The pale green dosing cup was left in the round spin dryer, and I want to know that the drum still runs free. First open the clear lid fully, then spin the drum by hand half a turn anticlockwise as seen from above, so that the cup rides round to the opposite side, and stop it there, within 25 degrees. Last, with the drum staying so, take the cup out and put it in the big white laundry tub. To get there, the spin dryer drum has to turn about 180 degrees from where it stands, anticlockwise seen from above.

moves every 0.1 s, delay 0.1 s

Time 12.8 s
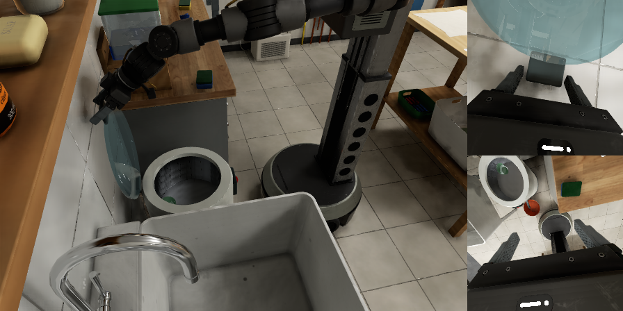C545 R480599508500600500480500598110e518510564 L398638430423562484520500402083e512580449

L503498501500500501500
R502499500
hold
hold
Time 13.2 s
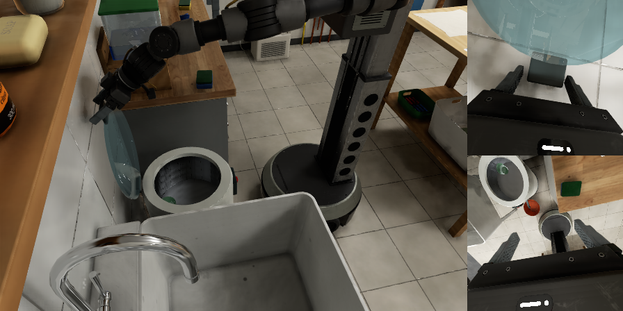C545 R480599509500600500480500598110e518510564 L398637431423561484520500402083e512580449

hold
hold
hold
hold
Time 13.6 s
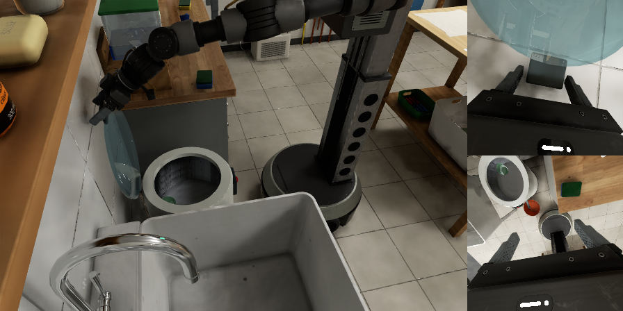C545 R480599509500600500480500598110e518510564 L398638431423562484520500402083e513580449

R500500500 L500500500
L506501501
L518500504500500499500
L533499507499501497500e522481451
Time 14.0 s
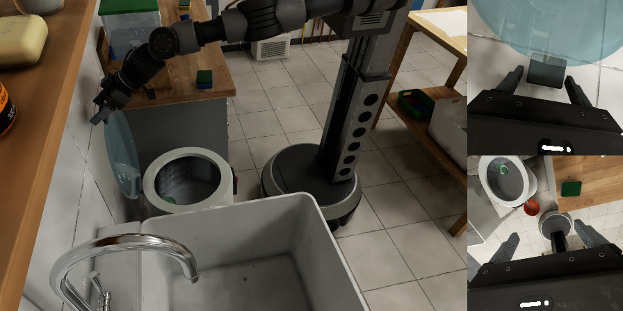C545 R480599509500600500480500598110e518510564 L399638431423562484520500402083e513580447

L547502510496505494500
L555510512491511489507
L557522513483519484500
L553532513478527480513
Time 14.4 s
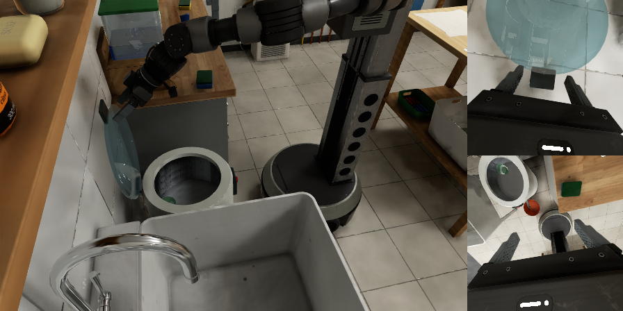C545 R480599508500600500480500598110e518510564 L417640434427567485513492401083e523571427

L545538511476533478500
L538540508476537477507
L536541507477540477500e494504507
L534541507480540478505e495513506
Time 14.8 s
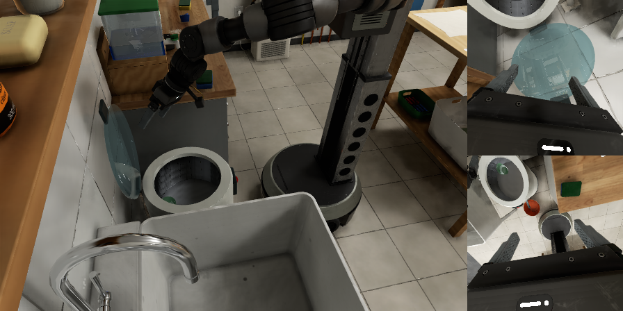C545 R480599509500600500480500598110e518511564 L436654439443582489463463415103e525567424

Re500500501 L531540507483541478500e494518508
L526539506487542477500e487516519
L520538505492541475500e478518533
L514537503495539474500e475527548
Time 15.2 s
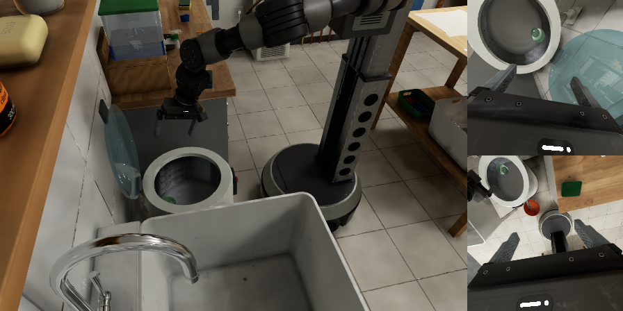C545 R480599508500600500480500598110e518511564 L449671441466594494413467463108e522573428

L508532502498535478500
L505526502500529483500
L501517501501522491500
L500510501501515496500
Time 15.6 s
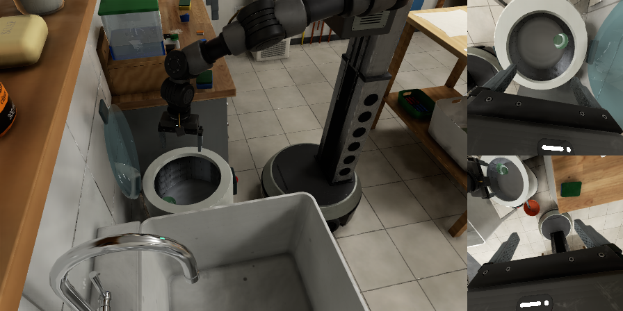C545 R480599509500600500480500598110e518510564 L453685442497600499401497513108e513586450

L501505499500507499500
L500502500
hold
hold
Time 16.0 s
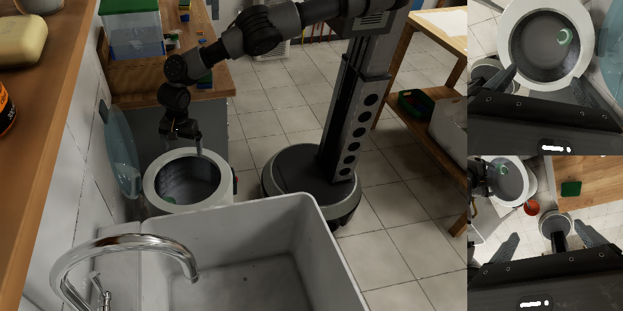C545 R480599509500600500480500598110e518510564 L454688442500600500404500527108e512591455

R500501500
R501503500e500503500 L500503500e500502500
R501507500e501507500 L500507500e500507500
R500511500e501512500 L500512500e500512500
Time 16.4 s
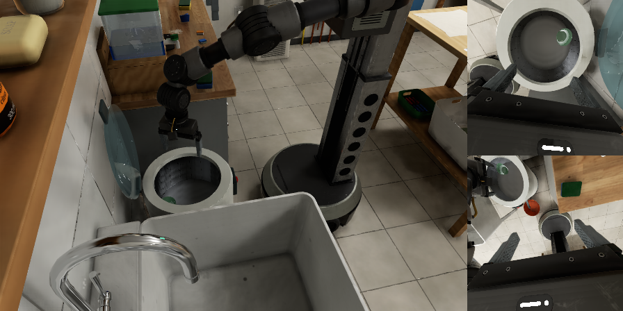C545 R480600509500600500480500598110e518511564 L453688442500600500404500526108e512592455

R499516500e500517500 L500516500e500516500
R500520500e500520500 L500520500e500519500
R500523500e499522500 L500523500e500523501
R500525500e499523500 L500525500e500526503
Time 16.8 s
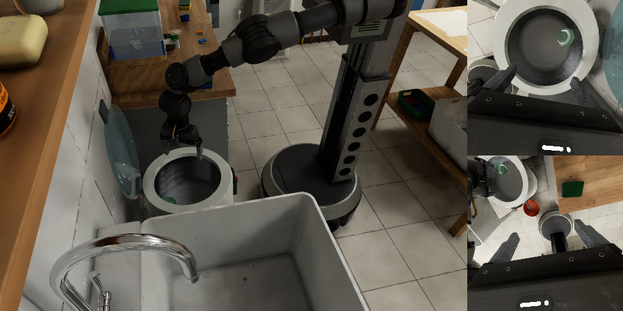C545 R480607509500600500480500598110e518517564 L453695442500600500403500526108e512598455

R500524500e499523500 L500524500e500525503
R500523501e499522500 L500524501e500524502
R500520500e500521500 L500520500e500520500
R500520500e500520500 L500520500e500520500
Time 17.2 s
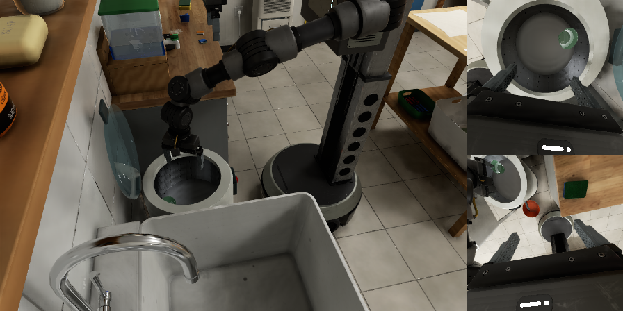C545 R480617509500600500480500598110e517527564 L453706442500600500404500526108e512609456

R501519500e501520500 L500519500e500519500
R501521500e500520500 L501521500e500521500
R500520500e500520500 L500520500e500520500
R500520501e500520500 L500519500e500520501
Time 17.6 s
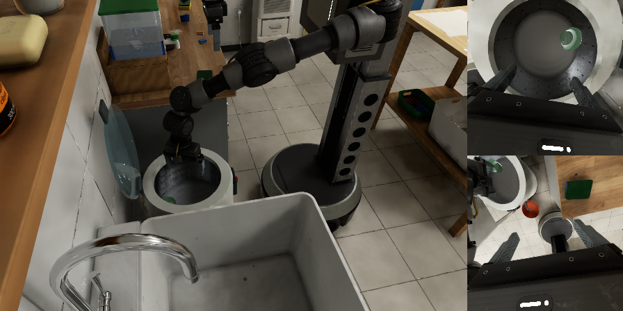C545 R480625508500600500480500598110e518536564 L453714442500600500404500526108e512617456

R500519501e500520500 L500519500e500519500
R500519500e500520500 L500519500e500519500
R500519500e500520500 L500519500e500519500
R500520500e501520500 L500519500e500520500
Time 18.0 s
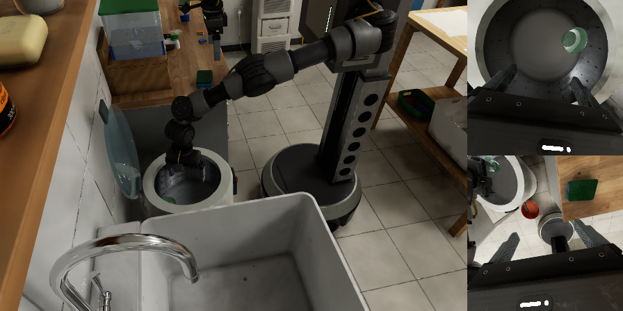C545 R480634509500600500480500598110e517544564 L453722442500600500404500526108e512626456

R500520500e501520500 L500520500e500520500
R500519500e501520500 L500519500e500519500
R501520500e500521500 L500521501e500521501
R501520500e500521500 L500520500e500520500
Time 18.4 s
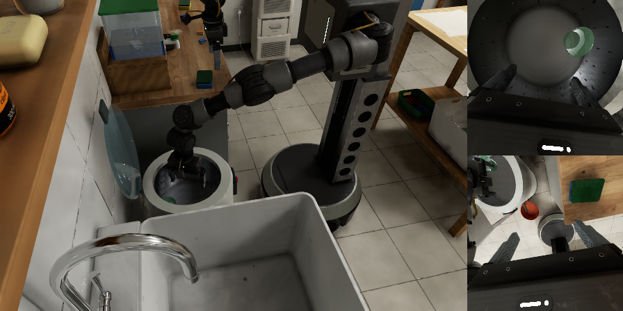C545 R480642509500600500480500598110e518552564 L453731442500600500404500526108e512634456

R500521500e500521500 L500521500e500521500
R500521500e500521500 L500521500e500520500
R500521501e500521500 L501522501e500521501
R500520501e500520500 L500520500e500520500
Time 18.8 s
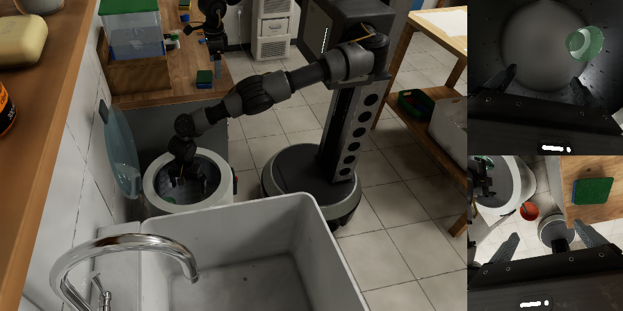C545 R480651509500600500480500598110e518561564 L453740442500600500404500526108e512643456

R500519500e500520500 L500519500e500519500
R500518500e500520500 L500518500e500518500
R500519500e500520500 L500519500e500519500
R500520500e500520500 L500519500e500520500
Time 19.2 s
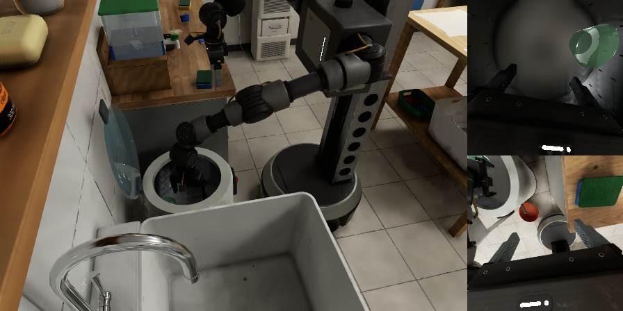C545 R480659509500600500480500598110e517570564 L453748442500600500404500526108e512651456

R500520500e501520500 L500520500e500520500
R500519500e501520500 L500518500e500518499
R501515500e502518501 L500515500e499515497
R501511500e502515501 L500511500e499511497
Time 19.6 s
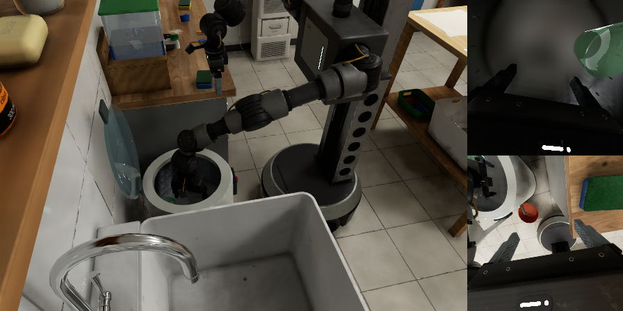C545 R480668509500600500480500598110e518578564 L453756442500600500404500526108e512659456

R500507501e501509501 L501507500e500507499
Re500504500 L500503500e500503500
L500501500
hold
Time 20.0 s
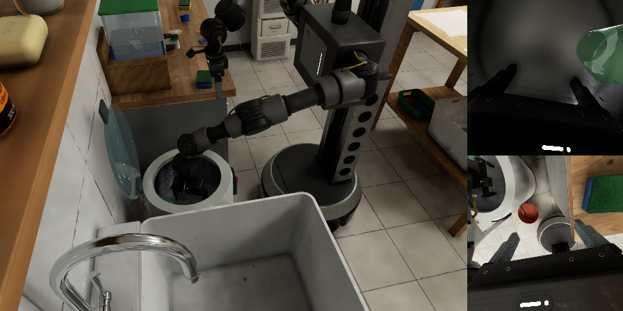C545 R480671509500600500480500598110e518582564 L453760442500600500403500526108e512663455

hold
hold
L500501500
L500505500
L500509500
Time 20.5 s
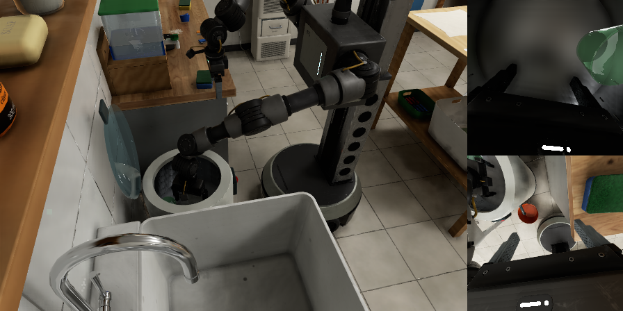C545 R480671509500600500480500598110e518582564 L453760442500600500404500526108e512663455

L501509501
L501507500500498500500
L500507500500491500500
L500507500500480500500
